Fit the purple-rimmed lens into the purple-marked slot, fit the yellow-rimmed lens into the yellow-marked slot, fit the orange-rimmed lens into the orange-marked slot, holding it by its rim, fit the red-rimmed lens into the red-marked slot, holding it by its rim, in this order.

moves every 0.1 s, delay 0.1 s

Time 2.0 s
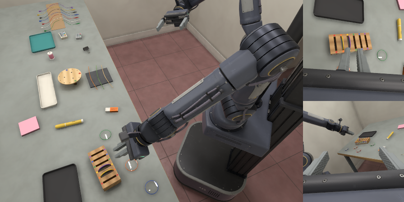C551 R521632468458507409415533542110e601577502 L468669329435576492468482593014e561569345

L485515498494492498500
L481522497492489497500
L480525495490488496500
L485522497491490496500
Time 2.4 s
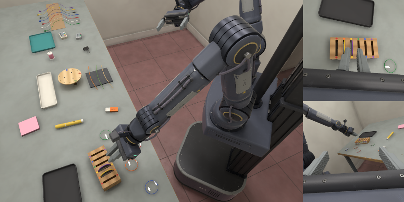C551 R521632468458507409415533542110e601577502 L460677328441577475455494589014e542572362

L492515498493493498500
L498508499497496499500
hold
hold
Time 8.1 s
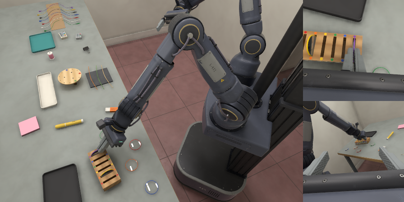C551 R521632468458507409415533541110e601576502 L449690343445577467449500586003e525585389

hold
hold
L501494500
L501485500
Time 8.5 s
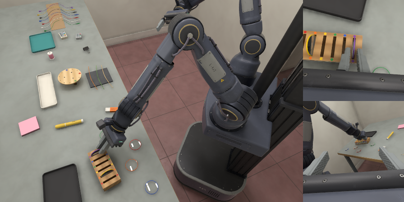C551 R521632468458507409415533541110e601576502 L449690343445577467449500586014e525586389

L504479496
L508476487
L514480476
L520487468
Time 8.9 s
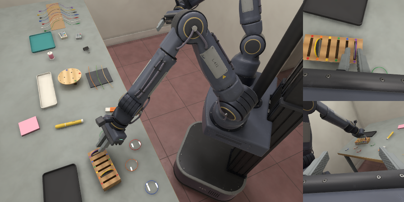C551 R521632469458507409415533541110e601576502 L451683341445577467449500586014e529584393

L523495463
L521500466
L516504474
L511507482
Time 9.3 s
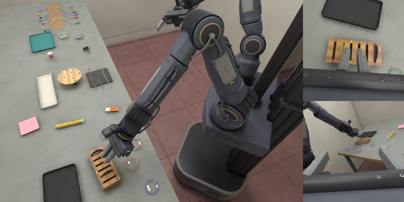C551 R521632468458507409415533541110e601576502 L459680327445577467449500586014e535576374

L507506490
hold
hold
hold
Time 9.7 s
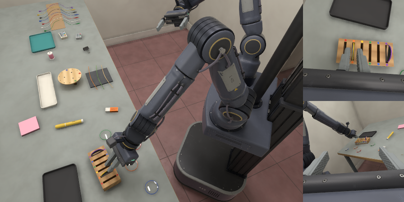C551 R521632468458507409415533542110e601576502 L462682322445577467449500586014e537575363

L501509500
L501518500
L501519499
L500514500
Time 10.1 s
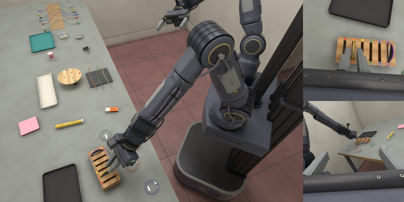C551 R521632468458507409415533541110e601576502 L462686322445577467449500586014e536577358

L501508501
hold
hold
hold
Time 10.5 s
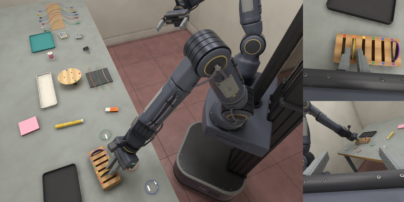C551 R521632468458507409415533542110e601576502 L462690322445577467449500586014e534579354

L501499499500500500486
hold
L501499500
hold
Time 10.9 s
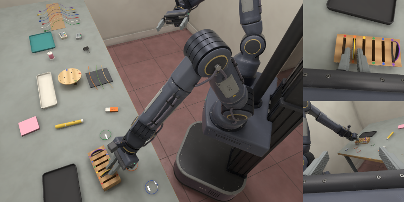C551 R521632468458507409415533542110e601576502 L461690322445577467449500586004e534579354

hold
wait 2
L501498500
L501496500
L501491500
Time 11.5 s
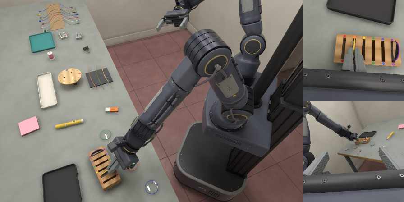C551 R521632468458507409415533542110e601576502 L462690322445577467449500586003e534578354

L501486500
L501482500
L500482501
L497483506
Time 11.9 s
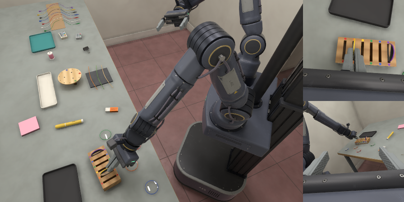C551 R521632468458507409415533542110e601576502 L462684322445577467449500586003e536576358

L495486511
L493493512
L494502510
L497505506
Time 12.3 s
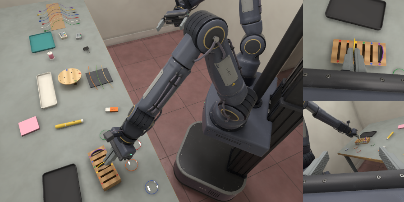C551 R521632469458507409415533541110e601576502 L459680326445577467449500586003e535576372

hold
L502500500
hold
hold
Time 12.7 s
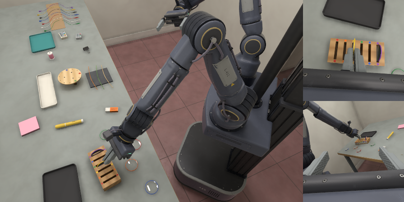C551 R521632468458507409415533541110e601576502 L459681327445577467449500586003e534576373

L501505500
L501509500
L501512499
L501511500
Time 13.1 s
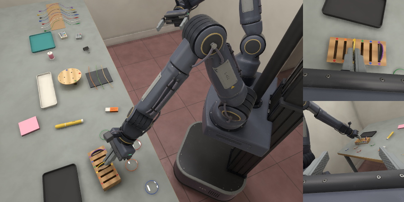C551 R521632468458507409415533541110e601576502 L459685327445577467449500586003e534577366

L501511500
L501510501
L501508500
L501506500
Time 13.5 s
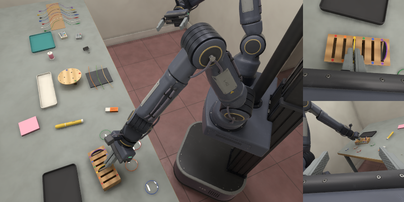C551 R521632468458507409415533542110e601576502 L459689327445577467449500586003e532578361

L501503500
L501501500
hold
hold
L501500500500500500540
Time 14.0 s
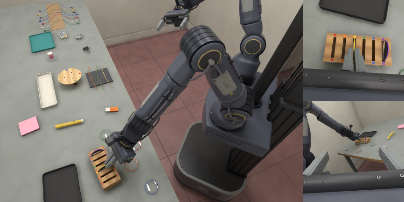C551 R521632468458507409415533541110e601576502 L459690327445577467449500586003e532579359

L501500500500500500540
L501500500500500500540
L501500500500500500540
L500499500500500500540
L501499500500500500531
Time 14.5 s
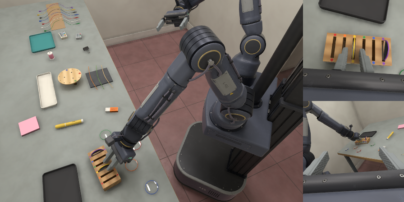C551 R521632468458507409415533541110e601576502 L459690327445577467449500586031e531579359

hold
hold
hold
hold
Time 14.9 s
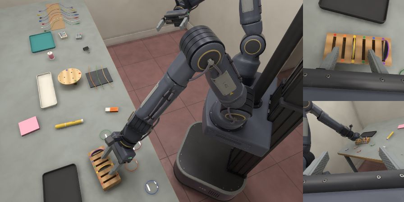C551 R521632468458507409415533542110e601576502 L459690327445577467449500586062e531579359

L501494500
L501485500
L507480501
L519480504
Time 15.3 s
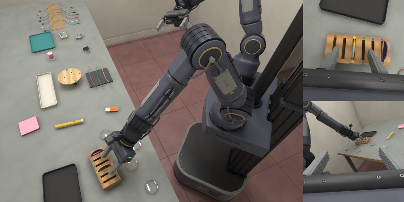C551 R521632468458507409415533542110e601576502 L459688327445577467449500586062e533578361

L532489505501499499500
L541501506
L540512506
L532519504500500499500
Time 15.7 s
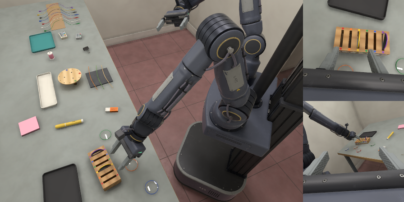C551 R521632468458507409415533541110e601576502 L472684330446578467448500585062e545572356

L520521504
L511520503
L505514501501500500500
hold
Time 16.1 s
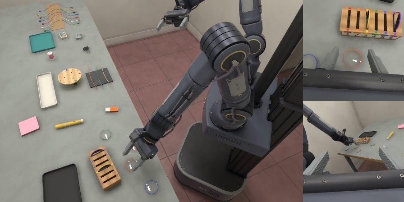C551 R521632468458507409415533542110e601576502 L479692331447578467448500586062e541575352

hold
hold
L501499500
L501504500
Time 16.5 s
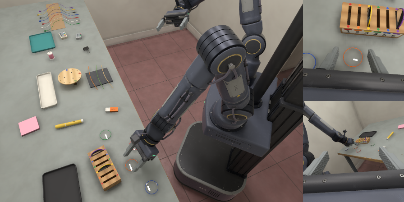C551 R521632468458507409415533541110e601576502 L480693331447578468448500586062e541575352

L501512501
L501516501
L501515501
L501509500
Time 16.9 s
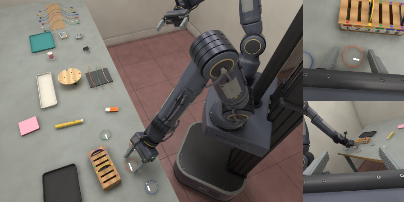C551 R521632468458507409415533542110e601576502 L480699331447578468448500586062e535578350

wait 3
L501500500500500500485
hold
L501499500
hold
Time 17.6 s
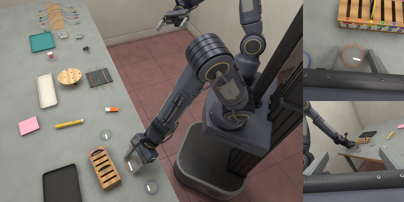C551 R521632468458507409415533542110e601576502 L480700331447578468448500585062e534579350

hold
hold
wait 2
L501497500
L501492500
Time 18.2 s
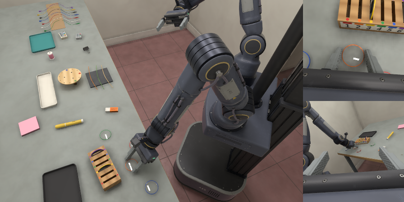C551 R521632468458507409415533542110e601576502 L480700331447578468448500585050e534579350

L501489500499502497500
L501489499497506491500
L500490500497509488500
L500492501498508488500
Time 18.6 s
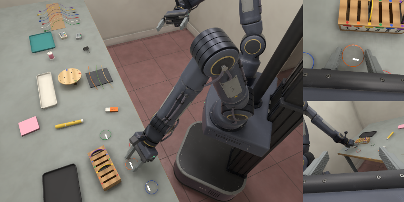C551 R521632468458507409415533541110e601576502 L480696331450581468451505587050e538576354

L499494501498508489500
L497492500497508490500
L497489499496510488500
L496487499496511486500
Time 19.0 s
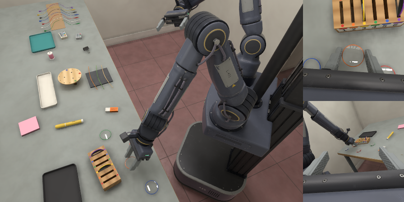C551 R521632468458507409415533542110e601576502 L479694331460587471464514592050e534576375

L497488497496511485500
L497490496496511484500
L496491496496511484500
L495492497496511484500
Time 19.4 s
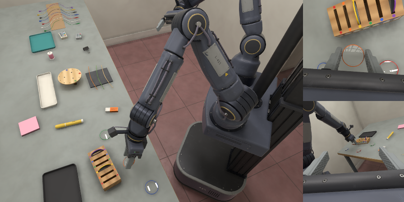C551 R521632468458507409415533542110e601576502 L477689331474592471484525595050e529586396

L494492496496511484500
L494493496496511485500
L493494496496511485500
L493494496496511485500
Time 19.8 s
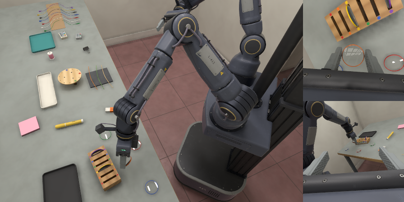C551 R521632468458507409415533542110e601576502 L474686330491594469506532595050e523593401

L493495496496511484500
L492495495496512484500
L492496495497512484500
L492497495497511485500
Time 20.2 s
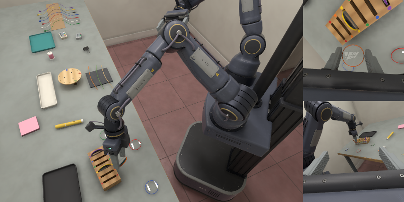C551 R521632468458507409415533542110e601576502 L471684328507593463529534590050e518600401

L492498495496511485500
L491498495496511485500
L491498495496511485500
L492499495496511484500
